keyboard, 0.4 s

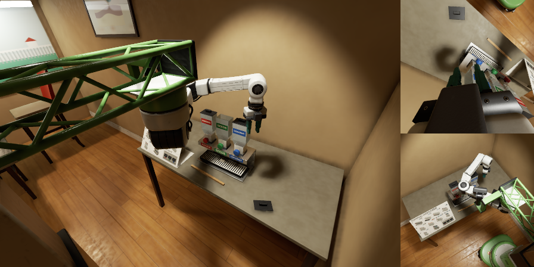R 224 499 748, 0 100 1, -99 0 -11, 34. Base. Camera 890, -4 55 83, 100 8 0

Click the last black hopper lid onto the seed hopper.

> d23 f60 s85 e26
